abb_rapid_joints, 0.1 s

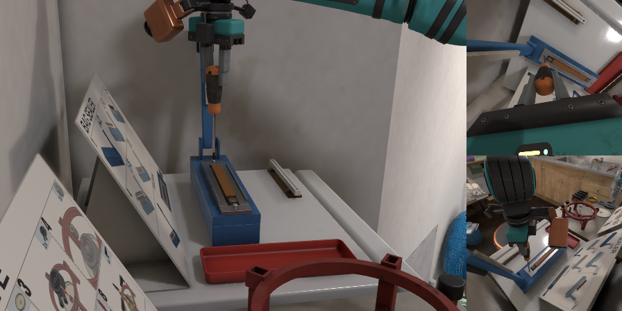R joints 36 14 67 -2 98 -69, 646 -435 257, -1 -3 -100, -55 84 -2, 31. Camera 975 570 429, -33 -89 -31, -94 34 2
MoveAbsJ [36.1,14.0,67.2,-1.6,97.8,-69.4], vmax, fine, tool0;
g_MoveTo 30.9;

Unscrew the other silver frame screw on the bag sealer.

MoveAbsJ [36.1,13.7,67.7,-1.6,97.5,-32.8], vmax, fine, tool0;
g_MoveTo 21.6;
